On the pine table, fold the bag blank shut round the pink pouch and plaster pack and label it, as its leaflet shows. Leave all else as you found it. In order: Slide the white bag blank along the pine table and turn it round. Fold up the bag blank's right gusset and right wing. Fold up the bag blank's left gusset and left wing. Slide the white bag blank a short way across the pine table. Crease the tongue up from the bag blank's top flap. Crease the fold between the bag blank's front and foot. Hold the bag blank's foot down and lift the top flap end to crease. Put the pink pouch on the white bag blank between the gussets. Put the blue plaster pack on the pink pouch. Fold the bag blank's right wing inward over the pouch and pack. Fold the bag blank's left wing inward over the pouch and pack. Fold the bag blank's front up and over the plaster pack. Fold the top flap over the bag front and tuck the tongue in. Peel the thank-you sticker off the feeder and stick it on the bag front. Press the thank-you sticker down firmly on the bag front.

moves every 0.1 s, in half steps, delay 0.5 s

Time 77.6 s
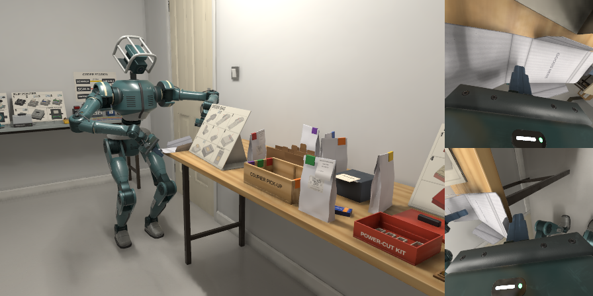C513 R414618702559571539441571461000e308568685 L467605738478597486418474449000e483544820

R500496500e501492494 L500518497
R504480502 L502516499
R509460505
R512434506 L500516500
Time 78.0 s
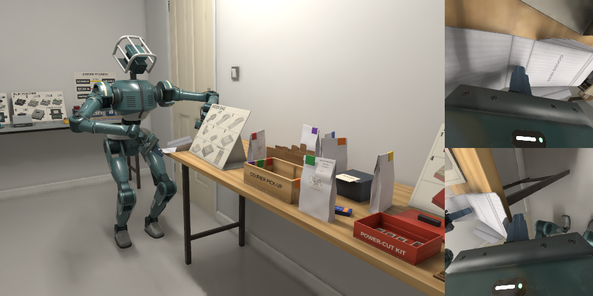C513 R414618702559571539441571461000e308568685 L467610737478597486418474449000e483546819

R513418507
R519408511
R528404516
R536404522
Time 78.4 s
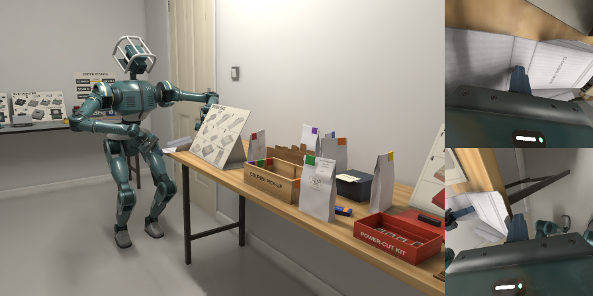C513 R415614703559571538441571461000e308565683 L467611737478597486418474449000e483547819

R543410527
R551418531e559454496
R556422535
R557434536
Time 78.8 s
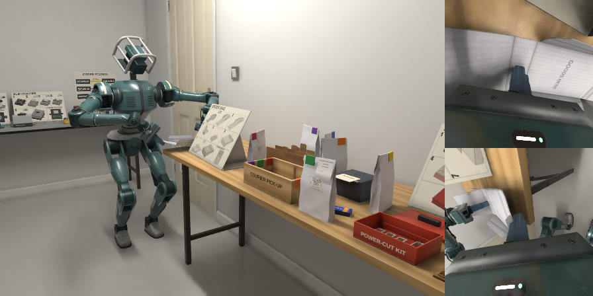C513 R419593706559571538441571461000e312557681 L467611737478597486418474449000e483547819

R557446536
R548462528
R529478517
R500502497
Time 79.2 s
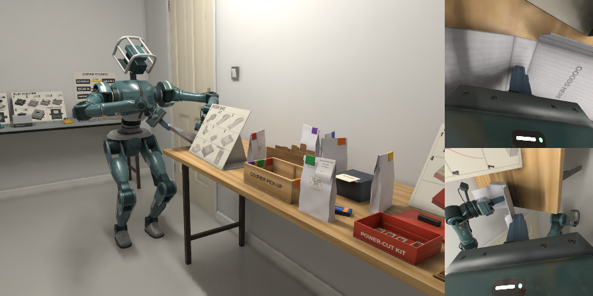C513 R429574713559571538441571461000e324548680 L467611737478597486418474449000e483547819

R475522482
R455544467
R445560460
R443572458
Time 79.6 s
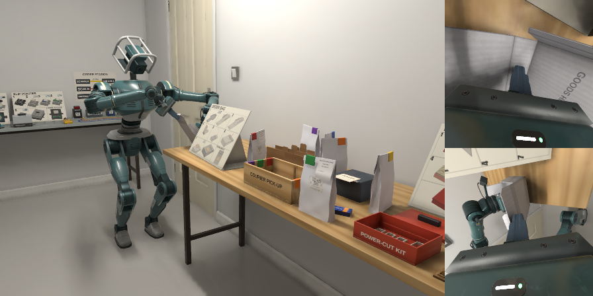C513 R439565719559571538441571461000e335543682 L467611737478597486418474449000e483547819

R446582461
R454590468
R460594473e454536506
R470596478e463536509
